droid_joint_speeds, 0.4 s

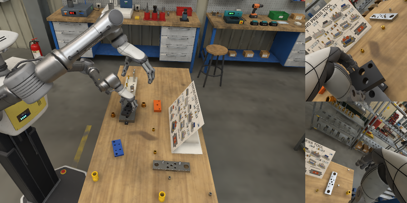R joints 121 23 -68 50 -100 92 -127, 659 130 573, 0 0 -100, 100 0 0, 104, tips 9 -10 133, 25 112 135, 7 113 135, -11 113 131. L joints -5 64 -13 135 33 -70 48, 486 404 112, 0 -1 -100, -100 -1 0, 49, tips 13 -18 134, 26 -83 135, 7 -83 135, -11 -47 60. Torso joints 833. Base. Camera 918 -565 1031, -20 75 -63, 96 29 3

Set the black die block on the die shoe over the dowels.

[0.00, 0.00, 0.00, -0.01, 0.00, 0.00, -0.01, 0.00, 0.000, 0.000, 0.000, 0.000, 0.000, 0.000, 0.000, 0.000, 0.000, 0.000, 0.000, 0.000, -0.44, 0.00, 0.40, -0.08, -0.08, 0.01, 0.22, 0.66, 0.000, 0.000, 0.000, 0.000, 0.000, 0.000, 0.000, 0.000, 0.000, 0.000, 0.000, 0.000, 0.000, 0.000, 0.000, 0.000]
